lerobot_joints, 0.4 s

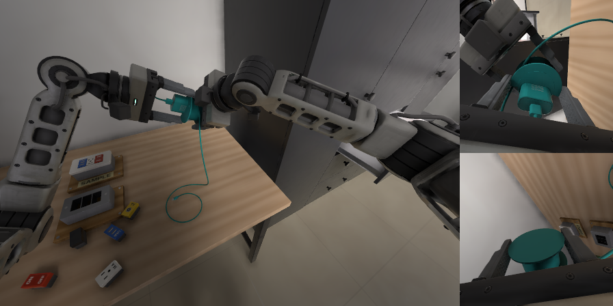R joints 80 13 -72 97 53 -57 -23, 512 133 419, 52 65 -55, -71 -2 -70, 78. L joints 38 40 -8 113 -96 78 -126, 491 163 440, 47 -75 -45, 2 53 -85, 78. Torso joints 445. Base. Head 6 42. Camera 123 8 625, 74 7 -67, 10 -100 0
{"right_j1.pos": 80.4, "right_j2.pos": 13.5, "right_j3.pos": -72.3, "right_j4.pos": 97.1, "right_j5.pos": 52.8, "right_j6.pos": -57.1, "right_j7.pos": -22.8, "right_grip.pos": 71, "left_j1.pos": 38.5, "left_j2.pos": 39.6, "left_j3.pos": -8.4, "left_j4.pos": 112.8, "left_j5.pos": -96.4, "left_j6.pos": 78.0, "left_j7.pos": -125.5, "left_grip.pos": 71, "t1.pos": 445.4, "forward.pos": 0.0, "left.pos": 0.0, "turn_left.pos": 0.0, "pan.pos": 5.6, "tilt.pos": 42.0}

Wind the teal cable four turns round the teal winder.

{"right_j1.pos": 80.5, "right_j2.pos": 13.5, "right_j3.pos": -72.2, "right_j4.pos": 97.0, "right_j5.pos": 52.9, "right_j6.pos": -57.2, "right_j7.pos": -22.8, "right_grip.pos": 85, "left_j1.pos": 38.1, "left_j2.pos": 39.7, "left_j3.pos": -8.3, "left_j4.pos": 113.1, "left_j5.pos": -96.4, "left_j6.pos": 77.9, "left_j7.pos": -125.5, "left_grip.pos": 62, "t1.pos": 445.4, "forward.pos": 0.0, "left.pos": 0.0, "turn_left.pos": 0.0, "pan.pos": 5.5, "tilt.pos": 42.0}
